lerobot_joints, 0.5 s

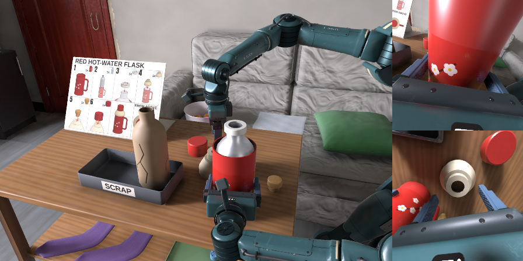R joints 99 32 -111 76 -78 77 -139, 553 -202 122, 0 0 -100, 0 -100 0, 88. L joints 51 14 -55 47 137 -75 79, 525 -31 90, -18 -98 -6, -98 18 -1, 105. Torso joints 341. Base. Camera 620 603 596, -1 -88 -48, -100 3 -4
{"right_j1.pos": 99.4, "right_j2.pos": 32.2, "right_j3.pos": -110.7, "right_j4.pos": 75.9, "right_j5.pos": -78.1, "right_j6.pos": 77.2, "right_j7.pos": -138.9, "right_grip.pos": 80, "left_j1.pos": 50.6, "left_j2.pos": 13.7, "left_j3.pos": -55.2, "left_j4.pos": 47.3, "left_j5.pos": 136.7, "left_j6.pos": -74.6, "left_j7.pos": 79.4, "left_grip.pos": 95, "t1.pos": 341.1, "forward.pos": 0.0, "left.pos": 0.0, "turn_left.pos": 0.0}

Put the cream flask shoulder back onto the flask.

{"right_j1.pos": 96.0, "right_j2.pos": 31.1, "right_j3.pos": -113.4, "right_j4.pos": 74.4, "right_j5.pos": -79.1, "right_j6.pos": 72.2, "right_j7.pos": -139.2, "right_grip.pos": 80, "left_j1.pos": 50.6, "left_j2.pos": 13.8, "left_j3.pos": -55.2, "left_j4.pos": 47.6, "left_j5.pos": 136.7, "left_j6.pos": -74.4, "left_j7.pos": 79.6, "left_grip.pos": 87, "t1.pos": 340.0, "forward.pos": 0.0, "left.pos": 0.0, "turn_left.pos": 0.0}
